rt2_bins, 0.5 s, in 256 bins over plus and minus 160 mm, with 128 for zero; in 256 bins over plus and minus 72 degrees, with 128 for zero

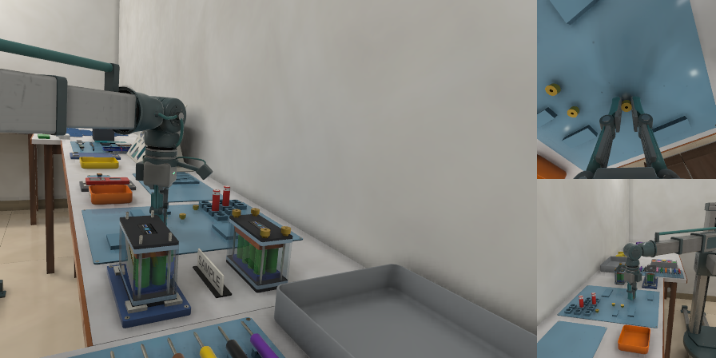R 450 -572 824, 0 0 -100, -87 49 0, 14. Base. Camera -307 -379 1086, 84 -50 -19, -50 -86 9

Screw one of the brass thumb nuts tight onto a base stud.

0 76 155 175 128 128 149 255 128 128 128
